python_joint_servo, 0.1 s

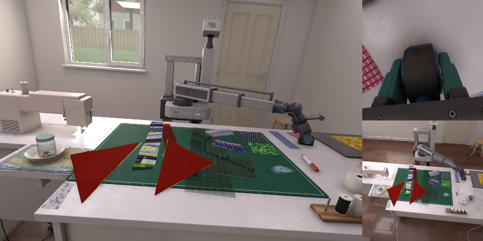R joints -55 175 175 15 -61 -28, 501 709 810, 11 53 -84, 98 -19 0, 42. Torso joints 494. Base. Camera 1492 -20 1187, -95 1 -31, -1 100 7
arm.servo_j([-0.957, 0.175, 0.175, 0.254, -1.056, -0.488])
arm.gripper.move(0.042)
torso.move(0.494)
base.move(0.000, 0.000, 0.000)

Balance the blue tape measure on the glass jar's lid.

arm.servo_j([-0.957, 0.175, 0.175, 0.254, -1.054, -0.487])
arm.gripper.move(0.002)
